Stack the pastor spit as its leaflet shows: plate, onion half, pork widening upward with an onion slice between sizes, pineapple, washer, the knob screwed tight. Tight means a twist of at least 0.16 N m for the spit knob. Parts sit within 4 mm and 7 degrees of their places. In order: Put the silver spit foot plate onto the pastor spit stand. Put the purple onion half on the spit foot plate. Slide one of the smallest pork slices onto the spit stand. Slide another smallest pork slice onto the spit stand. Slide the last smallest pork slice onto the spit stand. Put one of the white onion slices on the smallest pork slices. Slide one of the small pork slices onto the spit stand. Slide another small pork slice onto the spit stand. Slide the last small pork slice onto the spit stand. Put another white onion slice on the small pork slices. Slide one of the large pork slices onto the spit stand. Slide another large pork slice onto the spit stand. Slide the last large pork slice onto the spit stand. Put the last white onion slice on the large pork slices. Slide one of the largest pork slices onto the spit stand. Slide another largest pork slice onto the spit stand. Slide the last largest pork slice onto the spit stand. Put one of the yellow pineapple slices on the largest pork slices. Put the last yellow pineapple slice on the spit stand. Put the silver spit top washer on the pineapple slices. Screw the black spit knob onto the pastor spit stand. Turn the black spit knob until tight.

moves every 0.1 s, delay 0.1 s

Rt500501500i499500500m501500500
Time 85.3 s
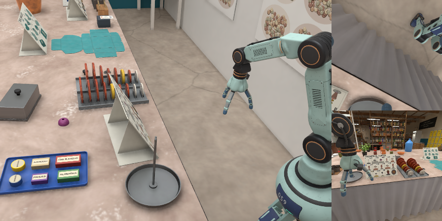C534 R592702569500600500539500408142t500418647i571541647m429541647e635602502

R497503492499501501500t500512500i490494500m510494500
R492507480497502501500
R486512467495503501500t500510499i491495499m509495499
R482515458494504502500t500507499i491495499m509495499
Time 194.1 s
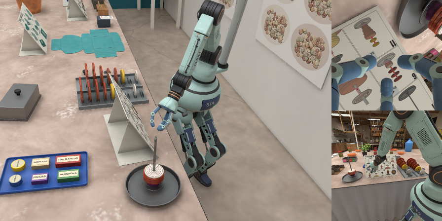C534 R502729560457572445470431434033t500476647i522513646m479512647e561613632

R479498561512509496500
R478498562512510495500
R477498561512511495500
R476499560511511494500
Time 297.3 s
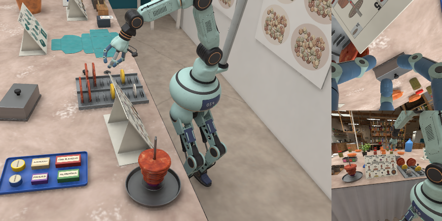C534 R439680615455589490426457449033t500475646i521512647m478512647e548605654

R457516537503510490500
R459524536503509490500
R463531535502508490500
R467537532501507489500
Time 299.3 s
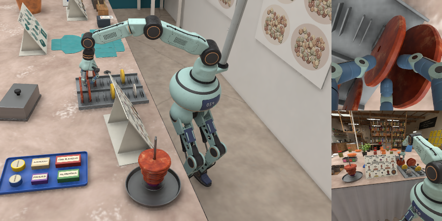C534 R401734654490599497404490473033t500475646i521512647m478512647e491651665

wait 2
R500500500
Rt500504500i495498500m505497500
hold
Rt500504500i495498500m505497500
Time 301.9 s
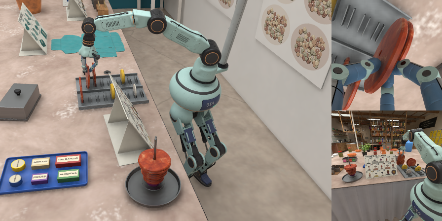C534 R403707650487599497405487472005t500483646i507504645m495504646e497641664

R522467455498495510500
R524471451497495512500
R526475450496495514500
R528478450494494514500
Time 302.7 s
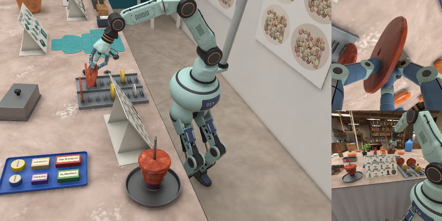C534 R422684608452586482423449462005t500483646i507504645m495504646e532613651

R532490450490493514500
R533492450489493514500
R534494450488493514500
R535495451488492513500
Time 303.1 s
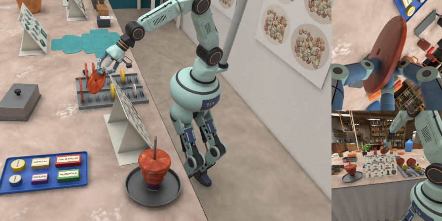C534 R436679585437570465441428464006t500483646i507504645m495504646e546608648

R536496451488491512500
R536497452488491512500
R538497451487491512500
R541499450487491511500
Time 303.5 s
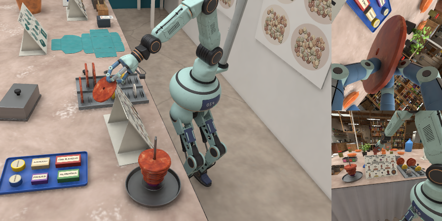C534 R450677563431549447460413472006t500483646i507505645m495504646e554607645

R540501454488490510500
R540503456488490510500
R541506456488490510500
R541507457489489510500
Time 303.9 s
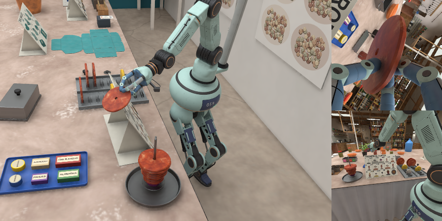C534 R470677539434524429480403486006t500483646i507505645m495505646e558611635

R541509459489489509500
R542512459488489509500m509493494
R542514460488489509500
R541516460488489509500
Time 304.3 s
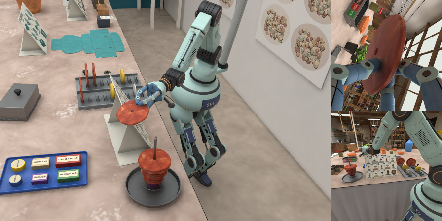C534 R488680520444503417495400500006t500483646i507505645m495504646e559621622

R537515463489490509500
R531513469490491508500
R523510476491493506500
R515507483493495505500
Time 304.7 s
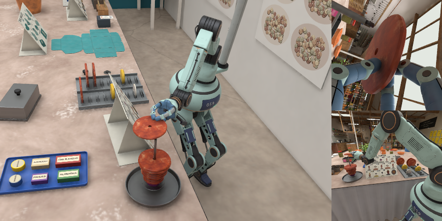C534 R503685505455485412506401514006t500483646i507505645m495504646e559631613

R508503492
hold
R500499500
R499500500499500500500
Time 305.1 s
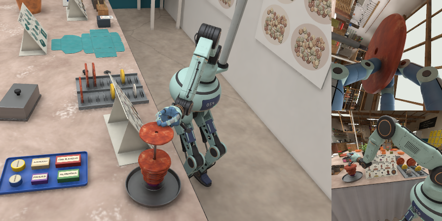C534 R507687501460478411509402520006t500483646i507505645m495504646e558636608

hold
hold
hold
R500502501
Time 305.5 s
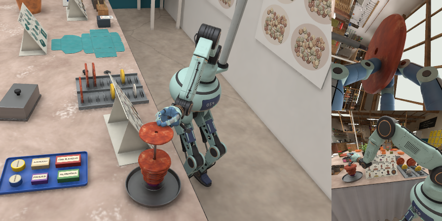C534 R507687501460477411509403521006t500483646i507505645m495504646e558637608

R500504501499500501500
R499505500
R499506500498500500500
R500506501
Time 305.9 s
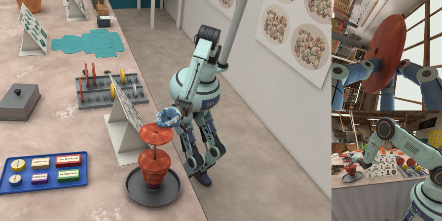C534 R507689501460476411510403522006t500483646i507505645m495504646e558639607

R500505501
R500505500
R500506500
R500506500
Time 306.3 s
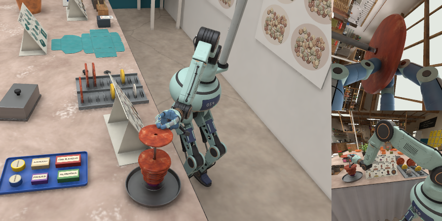C534 R507691501460475412510403523006t500483646i507505645m495504646e557640606

R500505500
R500505500
R500505500
R500505500
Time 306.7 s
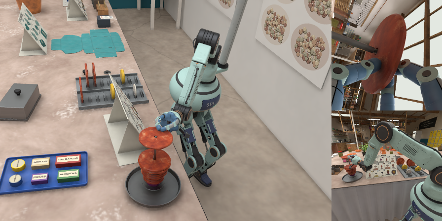C534 R507694501460475412510403523006t500483646i507505645m495504646e557642605

hold
hold
hold
R499508500502500500500
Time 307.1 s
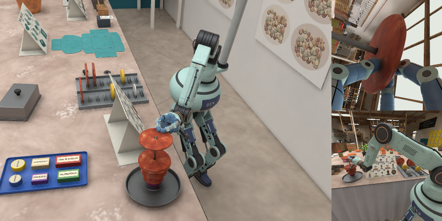C534 R507695501460475412510403523006t500483646i507505645m495504646e557643604

R499517500504500499500
R500523500505500498500
R500524500505500497500
R500521501505500497500
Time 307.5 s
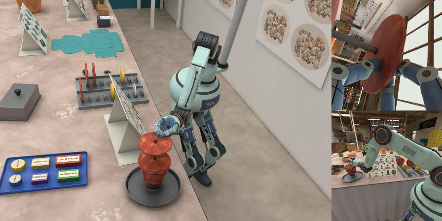C534 R506703501460482410507402517006t500483646i507505645m495504646e556646603

R500515501504500498500
R500507500
hold
hold
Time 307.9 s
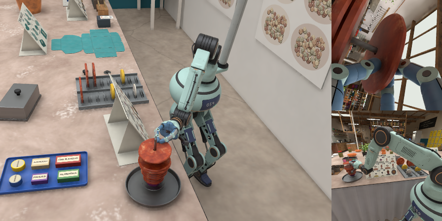C534 R506709501459487410505401512006t500483646i507505645m495504646e556647602

hold
R501501500507500497500t500506497i495496496m506495495
R501503499514500494500t500502499i502500499m498499498
R501504501517500493500t500496500i509505501m489505500
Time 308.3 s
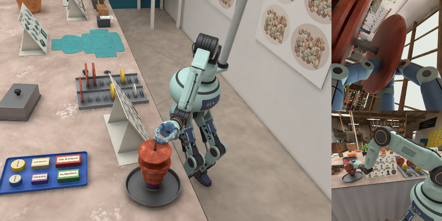C534 R506710501459495409501400505006t500483646i508505645m495505646e557642605

R502506502517500493500t500495501i512506502m486506501
R502505504517500492500t500495501i511506502m486507502
R502504506517500492500i506503501m493504501
R503502507517499493500i502501500
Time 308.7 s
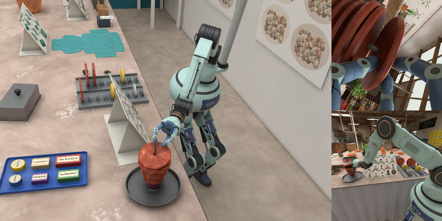C534 R507712501460519411492402483026t500477647i518510646m483510646e559636609

R504501509516499493500
R506500514511500495500t500501499
R508500519t500502499
R510500522502500500500
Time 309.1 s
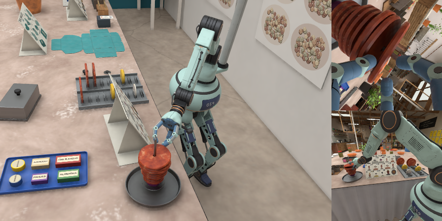C534 R509714506463541417482409463031t500476647i520511646m480512647e560628615

R508500525502500500500
R500502533505502499500
R490505541510504499500
R485506550513506498500
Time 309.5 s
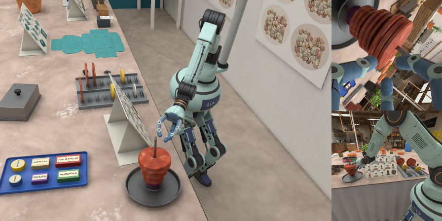C534 R511715521462547420481412457030t500477647i520511646m480512647e563620623

R483507555514507498500
R482508558515507497500
R482509558515507497500
R481508558514508496500
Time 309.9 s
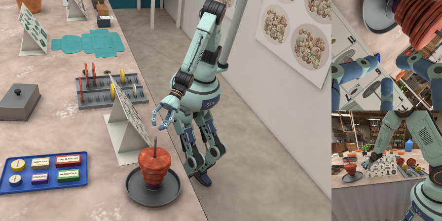C534 R505718542458561433474421444030t500477647i520511646m480512647e563613631

R481508559514508496500
R481508559514508495500
R481508559513509495500
R480507559512510494500
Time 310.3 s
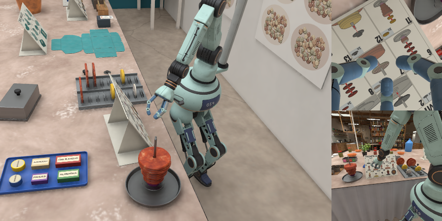C534 R497722572456577454461438432030t500477647i520511646m480512647e563607642

R480507559512510493500
R478508561512511492500
R477508561511512492500
R478508561509512491500
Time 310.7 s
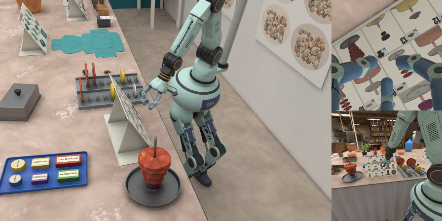C534 R491725595459587472446452430030t500477647i520511646m480512647e561605647

R478508560508512491500
R478508560508514490500
R478509559507515489500
R478509560506515489500
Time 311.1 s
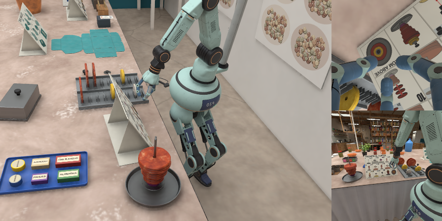C534 R481729625470595491426471439030t500477647i520511646m480512647e551605653

R478509559505514489500
R477509560503515489500
R478509559502515489500
R479509555501514489500
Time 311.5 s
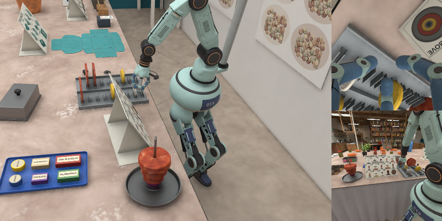C534 R474733648484599500413486454030t500477647i520511646m480512647e541606657

R482508548500512491500
R486506537499510494500
R491503526499507496500
R496502512
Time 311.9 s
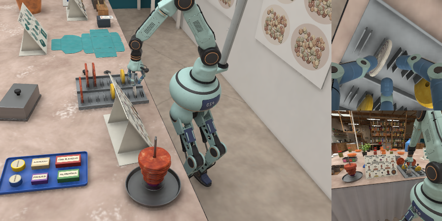C534 R467736670499600499404499472030t500477647i520511646m480512647e527611668

hold
R500500500501500500500
hold
hold
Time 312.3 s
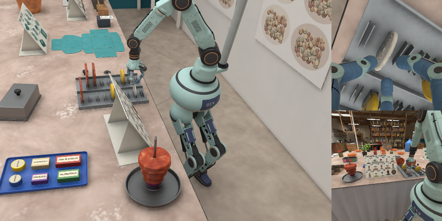C534 R466737672500600500404500473030t500477647i520511646m480512647e526611668

R499511500
R499521500
R498523500
R498518500
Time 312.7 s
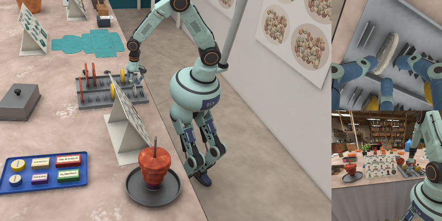C534 R466742672500600500404500473030t500477647i520511646m480512647e521614668

R499510500
hold
hold
hold
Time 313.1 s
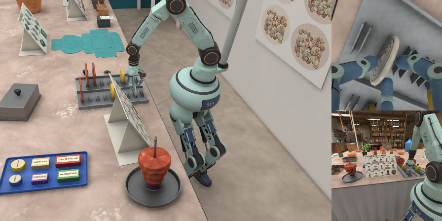C534 R465746672500600500404500473030t500477647i520511646m480512647e520616668

Rt500505500i496498500m504497500
hold
Rt500505500i496498500m504497500
Rt500505500i496498500m505497500
Rt500505500i496498500m505498500
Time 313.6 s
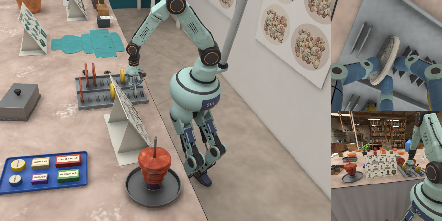C534 R465746672500600500404500473020t500483647i516509646m484509647e520616668

Rt500505500i496498500m505498500
Rt500505500i496497500m505497500
Rt500500499i496497500m505497500
Rt500499500i500499500m505496500
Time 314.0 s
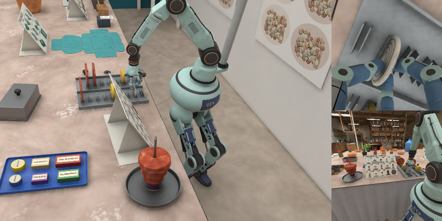C534 R465746672500600500404500473012t500487647i512508647m488507647e520616668

Rm506496499
Rt500503499i497498499m503498498
Rt500508497i492496497m506496496
Rt500511495i489493494m508494494
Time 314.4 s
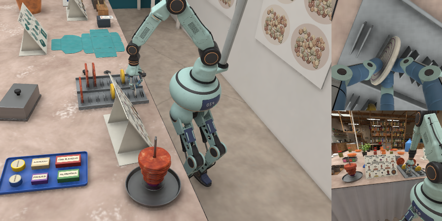C534 R465746672500600500404500473009t500485647i512507647m492505648e520616668

Rm509492493
R501494500t500510495
R502484500t500509496i494494496
R503472496500499501500m507492495
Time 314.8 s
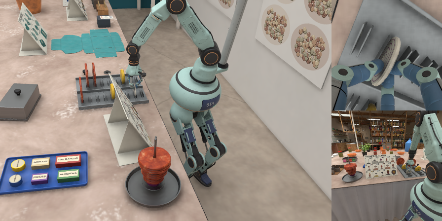C534 R466745672500600500404500473004t500487647i507505645m494505646e520615668

R504463490500498502500
R508464478501495505500
R515472462501491509500t500509495i495493496m506492495
R520480451500489512500
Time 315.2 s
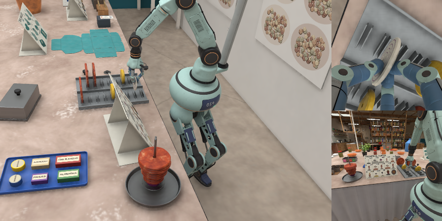C534 R468731667495600501405496469004t500487647i507505645m494505646e533608666

R521483448499488513500
R521483448498487513500
R521484448496486513500t500510495m505492495
R520485448495486513500
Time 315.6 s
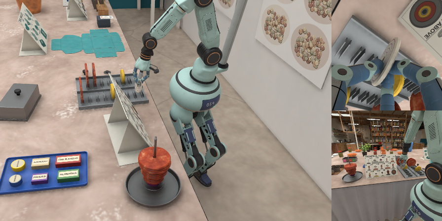C534 R476723645476597498415478453004t500486647i508504645m494504646e552602659

R519485447494487513500
R519486448493487512500
R519486448492487511500i496493497m504492496
R518486447491488510500
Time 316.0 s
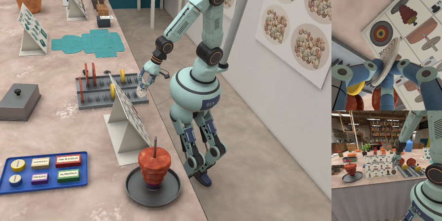C534 R484716621459590484432458439004t500486647i507504645m494504646e566600659

R517486446490488509500
R517487444490488509500
R518486442489489509500
R518486441488490509500
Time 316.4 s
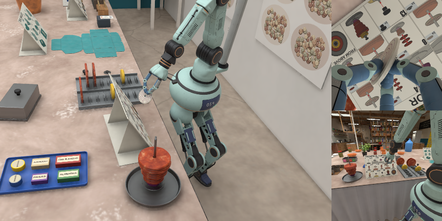C534 R491709594450578462454439435004t500486647i507504645m494504646e571600657

R517486442488490508500
R516486442488491507500t500511495i497493497m504492497
R515487442487491506500
R513488444486492506500
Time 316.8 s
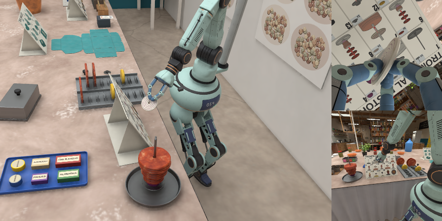C534 R497702569448564444470424442004t500486647i507504645m494504646e571602650

R512487443486492506500
R509487443485493506500
R507487444485494505500
R506488444484494505500
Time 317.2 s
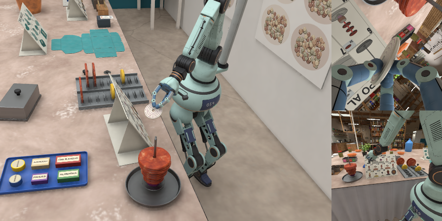C534 R502697547449548429482413454004t500486647i508504645m494504646e569606643

R504488444484494505500
R502489444484495505500
R501491444483495505500
R501493447483495505500t500512494i498493497
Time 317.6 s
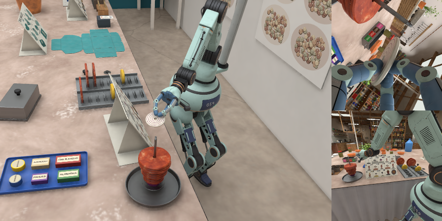C534 R504690518453524415493403477004t500486647i508504645m494504646e564617625

R501495451485495504500
R501497461488496503500
R501500473491497503500
R500501484494498502500
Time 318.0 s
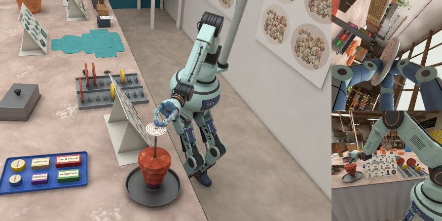C534 R505687500458505410498400495004t500486647i508504645m494504646e561627616

hold
R499501499499500500500
hold
R499500500
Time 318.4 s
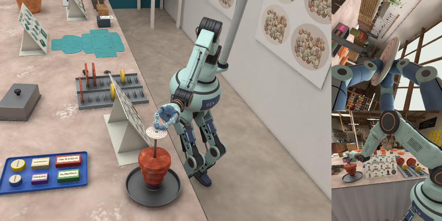C534 R505687496459500409500400500004t500486647i508504645m494504646e559631612

hold
hold
R499500500
hold
R499500500
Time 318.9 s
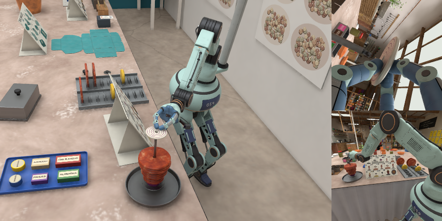C534 R505687496459500409500400500004t500486647i508504645m494504646e559631613

hold
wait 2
R500502500501500499500
R500504501502500499500
R500505501502500499500
